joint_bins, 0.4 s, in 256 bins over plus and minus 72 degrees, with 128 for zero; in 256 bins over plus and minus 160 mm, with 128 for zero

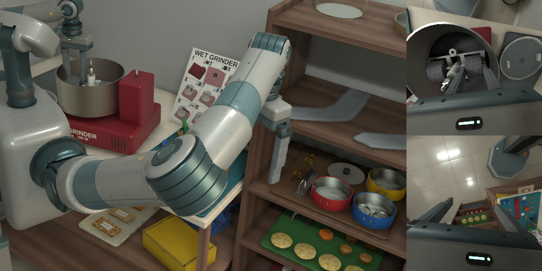R joints -2 122 29 108 -51 102 -149, 400 -450 386, 0 0 -100, 0 100 0, 128. L joints 127 85 -104 125 -74 107 -99, 391 472 202, 0 0 -100, -63 78 0, 50. Torso joints 624. Base. Camera -260 -1080 1012, 54 66 -53, 80 -60 7

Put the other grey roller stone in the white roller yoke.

128 128 128 128 128 128 128 255 128 128 128 128 128 128 128 67 128 128 128 128
